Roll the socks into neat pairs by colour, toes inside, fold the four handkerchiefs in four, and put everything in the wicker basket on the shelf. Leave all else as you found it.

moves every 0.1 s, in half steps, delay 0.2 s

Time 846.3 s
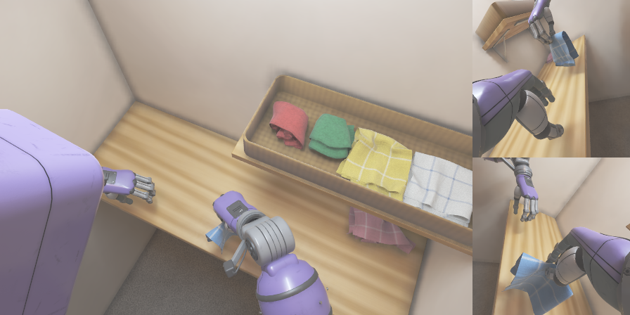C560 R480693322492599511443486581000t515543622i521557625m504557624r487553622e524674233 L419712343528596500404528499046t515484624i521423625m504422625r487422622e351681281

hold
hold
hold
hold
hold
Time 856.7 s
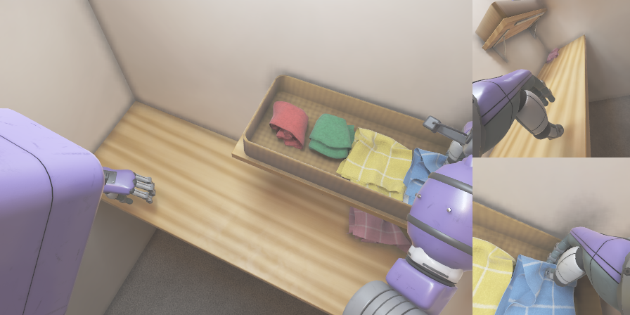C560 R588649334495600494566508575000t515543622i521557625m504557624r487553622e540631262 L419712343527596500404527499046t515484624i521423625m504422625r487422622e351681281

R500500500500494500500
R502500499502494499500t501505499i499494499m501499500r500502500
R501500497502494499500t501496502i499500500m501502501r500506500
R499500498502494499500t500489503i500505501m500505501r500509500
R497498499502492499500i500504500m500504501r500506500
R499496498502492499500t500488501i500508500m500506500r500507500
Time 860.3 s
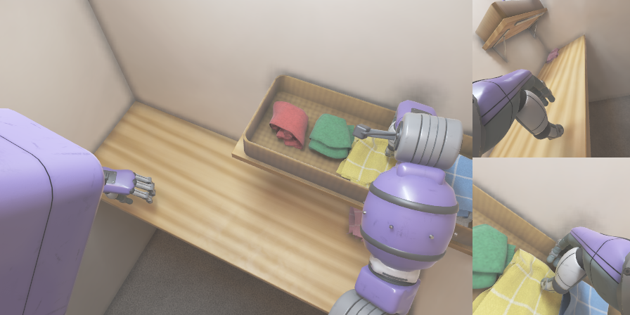C560 R563647345504600508544491589031t515524624i521570625m504570625r487570622e536643261 L419712343528596500404528499046t515484624i521423625m504422625r487422622e351681281

R500514500
R501512502
R501510502m500501500
hold
Rt501500500
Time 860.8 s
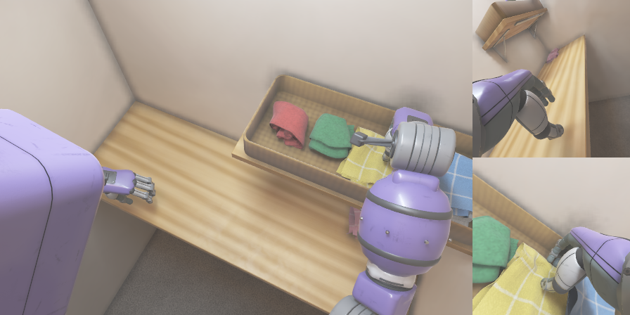C560 R564651345505600508544491589031t514523624i521570625m504569625r487570622e536646260 L418712343528596500404528499046t515484624i521423625m504422625r487422622e351681281

hold
hold
R502508503493500504500
R503508505486500508500
R503508505483500510500
R503506505482500508500t500501500i500498500m500501500r500499500
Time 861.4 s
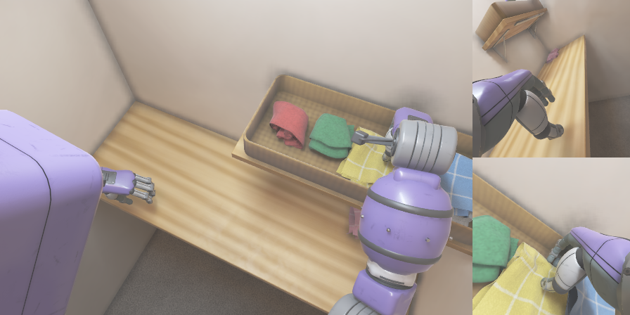C560 R564651345502600504544496590030t515524624i521570625m504568625r487570622e535644261 L418712343528596500404528499046t515484624i521423625m504422625r487422622e351681281

R500504504487500505500t500505499i500497499m500499500r500494500
R501504502t501511498i500493499m500497500
R499504498t501516496i500491498m500496499
R498502497497498502500m500496499r500497500
R497502495t501510498i500494499m500496499r500497500
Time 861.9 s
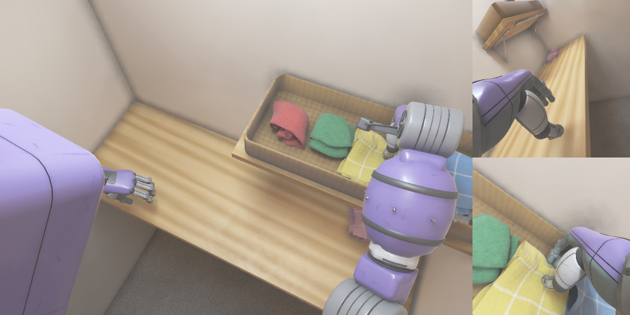C560 R564651345499600496544504589020t516531623i521566624m504566625r487565622e535640265 L419712343528596500404528499046t515484624i521423625m504422625r487422622e351681281

Ri500496499m500496499r500497500
R498500497t500504499i500496499r500497500
R498502497498500501500t500504499i500495499m500496500r500497500
Rt500503499r500497500
Rt500501500i500497500r500497500
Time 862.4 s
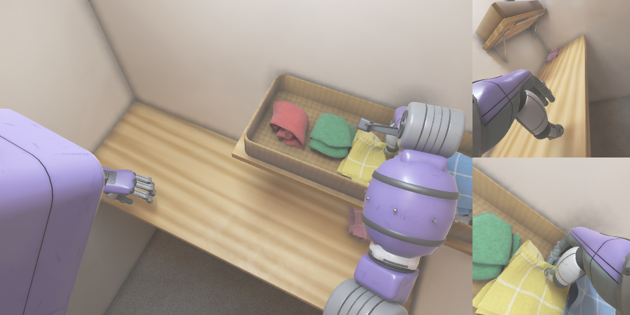C560 R563651344498600494544506590003t516542621i521559623m504561624r487561622e535640265 L419712343528596500404528499046t515484624i521423625m504422625r487422622e351681281

Rt500499501i500498500r500497500
R499502498t499497501i500500501m500499500
Rt499496502r500498500
Rm500500501
Rt500497501i500501500r500498500
Rt500498501
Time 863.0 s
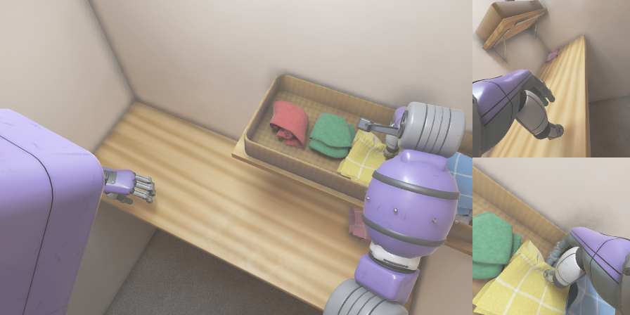C560 R563651344497600494544506590006t515538623i521559625m504559624r487557622e535640265 L419712343528596500404528499046t515484624i521423625m504422625r487422622e351681281

hold
Rt500498501
hold
Rt500499500m500499500
R499502498t500503499i500498500m500498500
R497502495502500499500t500505499i500497500
R497502490t501509497i500494499m500497499
R497502490t501513495i499492497m500495498r500499499
R498502492r500498499
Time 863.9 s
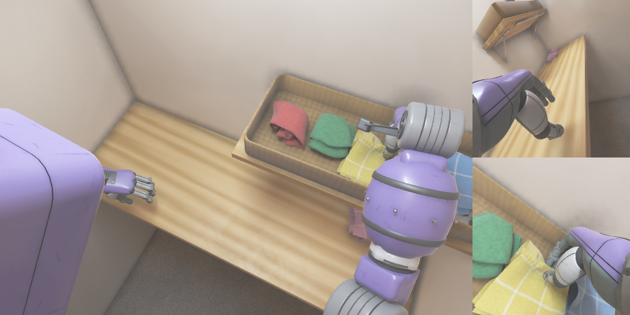C560 R563651344498600494544506590006t515538623i521559625m504558625r487555622e535641264 L419712343528596500404528499046t515484624i521423625m504422625r487422622e351681281

R497500495t501510496
hold
R499500498502500499500i500493498
R499498498
hold
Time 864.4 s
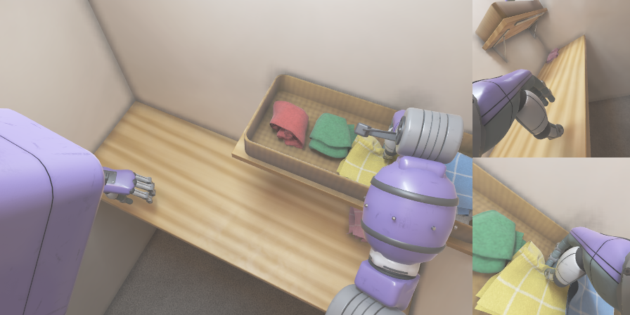C560 R562651342498600495544506590001t515542622i520557624m504558625r487554621e536642263 L419712343528596500404528499046t515484624i521423625m504422625r487422622e351681281

R500496500m500496499
R500496500m500496499
R498484497503500498500
R498472492510500497500t501511497r500499500
R496462489513500495500i500493498
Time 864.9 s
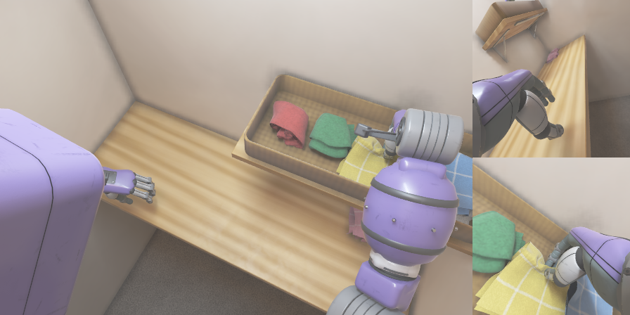C560 R562650342499600496544505590000t516542622i521556624m504556624r487554621e536642262 L419712343528596500404528499046t515484624i521423625m504422625r487422622e351681281

R495462487513500495500t501511496m501497499
R494460485512500493500t501511495i499491497m501496498r500498500
R493462483510500494500i499491497
R490464483510500494500
R489464481510500497500m500496499
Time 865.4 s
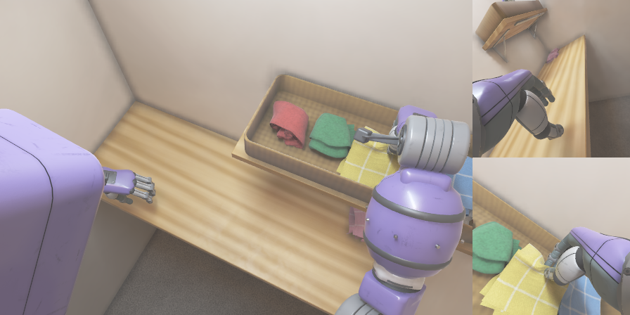C560 R561642339503600505544494590000t516542623i521557625m504555625r487552621e537643259 L419712343528596500404528499046t515484624i521423625m504422625r487422622e351681281

R489464481510500497500t501512496
R489464481509500495500
R489466481509500495500
R489468481507500496500i500491497
R490468483508500498500m500496498
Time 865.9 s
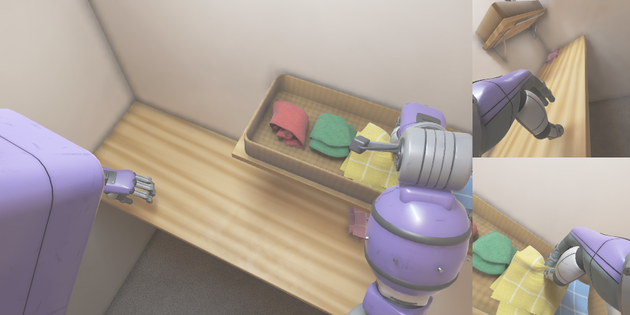C560 R558632334508599515543483589000t516542623i521556625m504554625r487551621e539643256 L419712343528596500404528499046t515484624i521423625m504422625r487422622e351681281

R490468483508500498500
R489468481507500496500t501513495
R489468481507500496500r500499500
R493470483505500497500
R495474487505500497500
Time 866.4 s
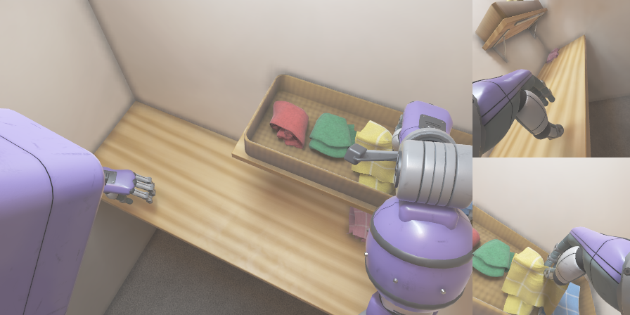C560 R556623330511597522543476587000t516542623i522556625m504554624r487551621e541642254 L419712343528596500404528499046t515484624i521423625m504422625r487422622e351681281

R496476489503500498500
R495478491503500498500
R497484495
hold
R500498500
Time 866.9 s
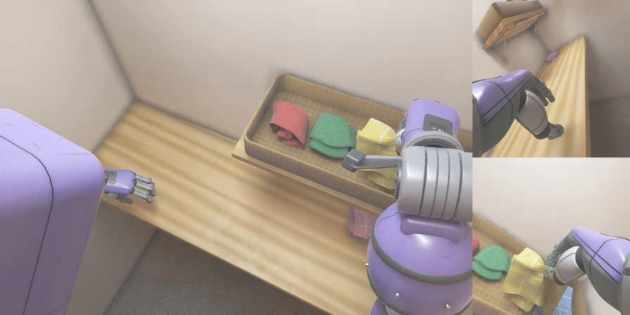C560 R555617327513596526542471586000t516542623i522556625m504554624r487550621e541640254 L419712343528596500404528499046t515484624i521423625m504422625r487422622e351681281

hold
hold
hold
hold
hold
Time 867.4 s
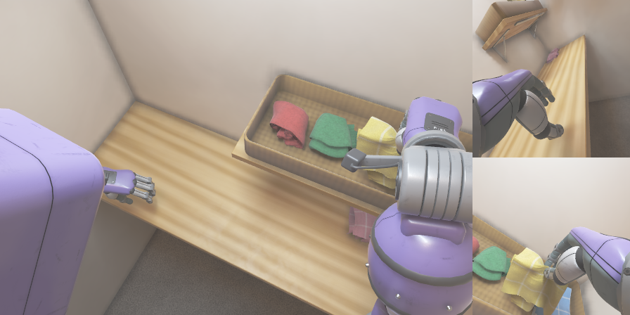C560 R554616327513596526542471586000t516542623i522556625m504554624r487550621e541640254 L419712343528596500404528499046t515484624i521423625m504422625r487422622e351681281

hold
hold
hold
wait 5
R490502503
R480504505498500501500
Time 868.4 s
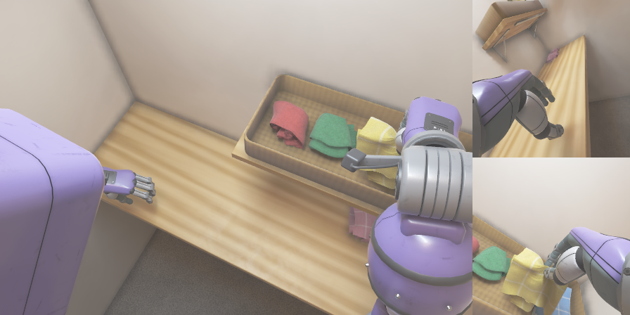C560 R554616327513596526542471586000t516542623i522556625m504554624r487550621e541640254 L419712343528596500404528499046t515484624i521423625m504422625r487422622e351681281

R474504508
R474504508497500502500
R474504508e498496505
R476504507497500502500e502492499
R486508503e505494493
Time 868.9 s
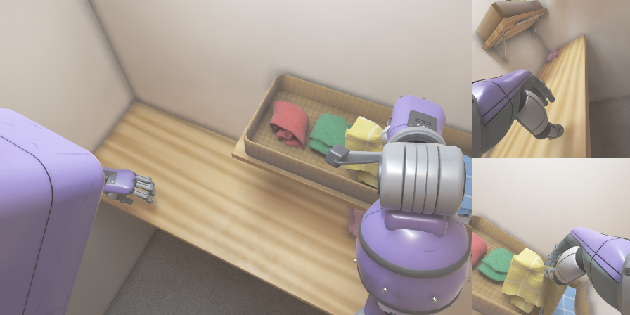C560 R549617328512596524542473586000t516542623i522556625m504554624r487550621e540640256 L419712343527596500404527499046t515484624i521423625m504422625r487422622e351681281

R492514502e507500487
R498518501498500501500
R499516498
R497516499
R500514500498500501500
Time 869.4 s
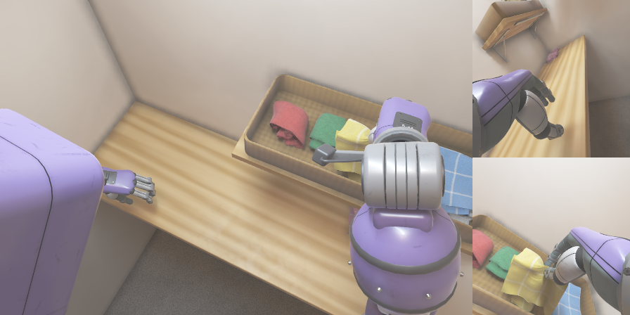C560 R546620329512597523543475587000t516542623i522556625m504554624r487550621e541639254 L419712343528596500404528499046t515484624i521423625m504422625r487422622e351681281

R506514499
R513516495498500501500
R517516493498500501500
R518514492
R518514492498500501500
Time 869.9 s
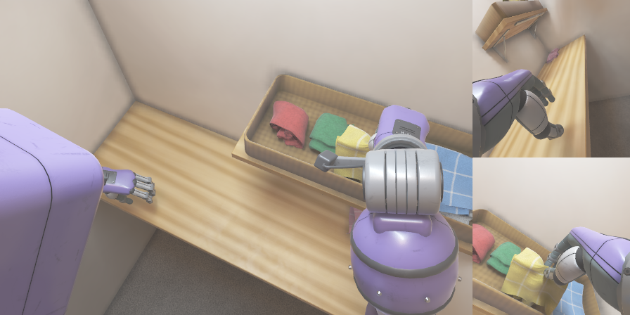C560 R548624328511597521543476587000t516542623i522556625m504554624r487550621e541642252 L419712343528596500404528499046t515484624i521423625m504422625r487422622e351681281

R517516493
R512516498498500501500
R507518501498500501500
R505516502498500501500
R505514502498500501500
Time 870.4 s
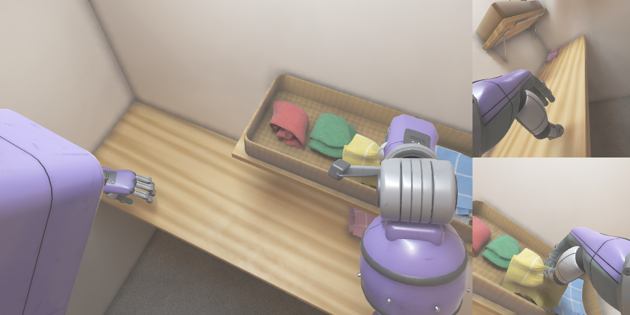C560 R552629327510597520543478588000t516542623i522556625m504554624r487550621e542644249 L419712343528596500404528499046t515484624i521423625m504422625r487422622e351681281

R503510501
hold
hold
hold
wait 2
R508506509498500501500
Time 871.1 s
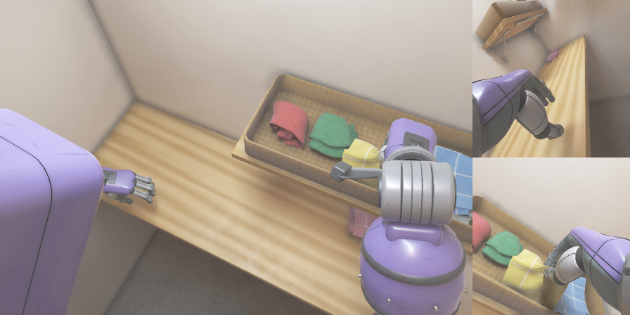C560 R552631327510598519543479588000t516542623i522556625m504554624r487550621e542645248 L419712343528596500404528499046t515484624i521423625m504422625r487422622e351681281

R513512518497500502500
R515516523495500503500
R514516524495500503500
R516518525495500503500
R519522526495500503500
R519526526494500501500
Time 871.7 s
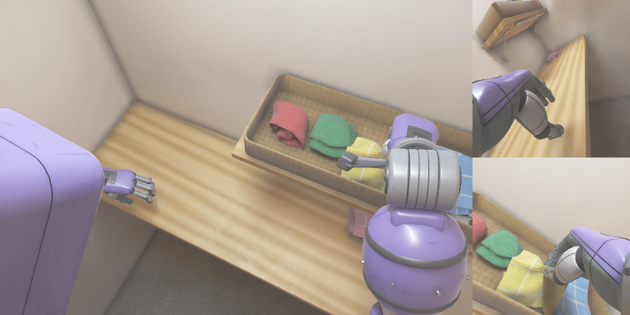C560 R555634332508599515543483588000t516542623i522556625m504554624r487550621e541644251 L419712343527596500404527499046t515484624i521423625m504422625r487422622e351681281

R519526526494500501500
R516528525493500504500
R516530521493500504500
R514530520493500504500
R514526520492500502500
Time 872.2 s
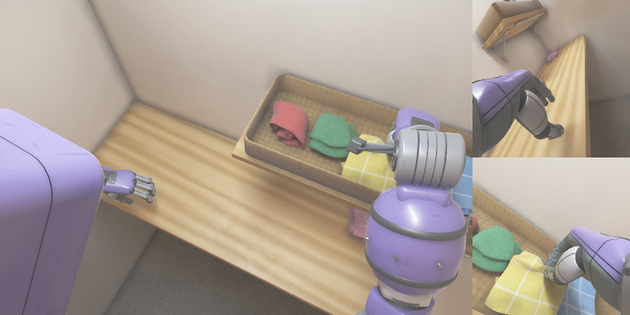C560 R560641338504599509544490589000t516542623i522556625m504554624r487550621e539643255 L419712343527596500404527499046t515484624i521423625m504422625r487422622e351681281

R512524516490500503500
R509522511491500505500
R505520509491500505500
R505518509493500504500
hold
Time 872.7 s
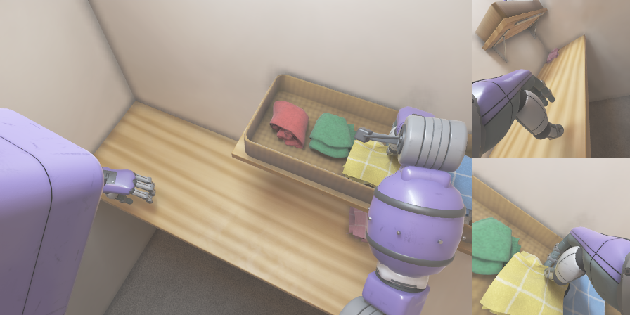C560 R563647341501600502544497590000t516542623i522556625m504554624r487550621e538641259 L419712343527596500404527499046t515484624i521423625m504422625r487422622e351681281

R503504501498500501500
hold
hold
hold
hold
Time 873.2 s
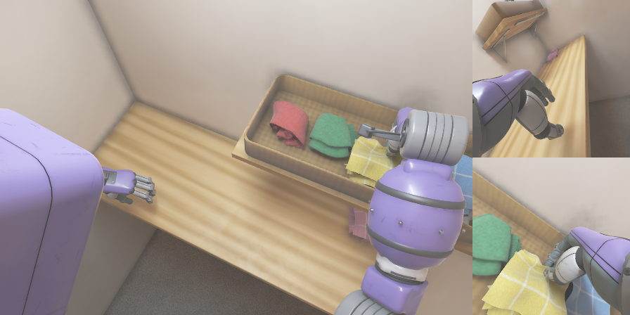C560 R563649342499600499544502590000t516542623i522556625m504554624r487550621e537640261 L419712343528596500404528499046t515484624i521423625m504422625r487422622e351681281

R502500503507500496500
R502500508512500493500
R503502510516500491500
R504502511516500491500
R503502510517500493500
R503500510515500494500
